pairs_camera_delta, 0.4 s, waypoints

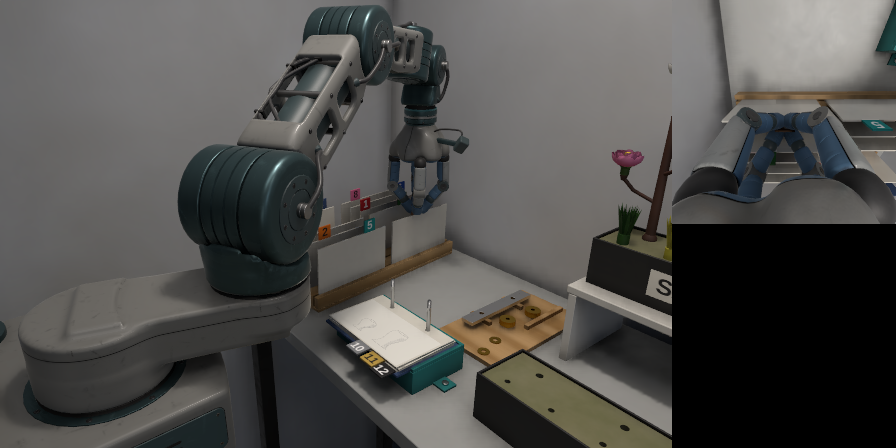R 158 -37 1009, 2 93 37, -100 -1 9, 3, tips 0 -10 157, 11 0 156, 0 11 157, -11 0 157. Base. Camera 471, -2 -93 -37

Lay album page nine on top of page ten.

position x=+6 y=-33 z=-20 rotation rx=+4.5 ry=-1.3 rz=+3.2 grip=-3 thumb thumb_x=+0 thumb_y=+22 thumb_z=-15 index index_x=-31 index_y=+0 index_z=-22 middle middle_x=+0 middle_y=-31 middle_z=-23 ring ring_x=+33 ring_y=+0 ring_z=-24 | base forward=+0 left=+0 turn_left=+0.0
